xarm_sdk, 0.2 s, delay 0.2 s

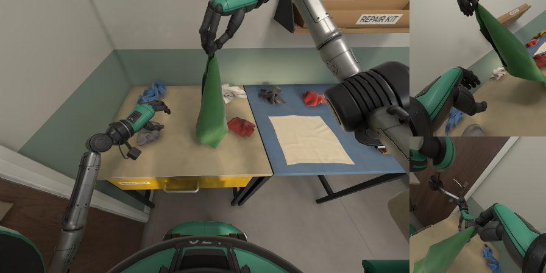R 522 -23 1153, -14 35 -93, -36 85 38, 0, tips 14 52 120, 22 55 126, 4 55 125, -13 49 122, -28 51 110. L 501 157 924, 55 -37 -74, -63 40 -67, 46, tips 15 -16 124, 21 -77 125, 4 -77 125, -13 -79 122, -28 -81 109. Base. Head 0 46. Camera 128 0 1300, 61 0 -79, 0 -100 0
right.set_servo_cartesian([521.9, -22.5, 1153.2, 157.8, 0.4, -157.3])
right.set_gripper_position(0)
right.move_thumb(14.1, 52.1, 119.8)
right.move_index(21.5, 55.4, 125.7)
right.move_middle(3.6, 54.8, 125.2)
right.move_ring(-12.7, 49.3, 121.8)
right.move_little(-27.8, 51.4, 109.5)
left.set_servo_cartesian([501.3, 156.9, 923.8, -138.1, -0.8, -123.0])
left.set_gripper_position(407)
left.move_thumb(14.9, -16.3, 124.4)
left.move_index(20.9, -77.3, 125.3)
left.move_middle(3.9, -77.3, 125.4)
left.move_ring(-12.5, -78.8, 122.0)
left.move_little(-27.7, -80.7, 109.1)
base.move(0.0, 0.0, 0.0)
head.move(0.0, 46.0)

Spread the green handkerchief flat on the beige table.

right.set_servo_cartesian([520.8, -23.3, 1152.4, 158.1, 0.3, -156.8])
right.move_thumb(18.2, 68.5, 110.8)
right.move_index(20.1, 38.8, 117.7)
right.move_middle(4.5, 46.9, 121.3)
right.move_ring(-12.7, 49.7, 121.8)
left.set_servo_cartesian([501.1, 155.9, 922.5, -138.1, -0.9, -123.1])
left.set_gripper_position(409)
left.move_thumb(15.0, -16.1, 124.4)
left.move_index(20.9, -78.1, 125.8)
left.move_ring(-12.6, -79.4, 121.9)
left.move_little(-27.7, -81.3, 109.2)
base.move(-0.2, 0.0, 0.0)
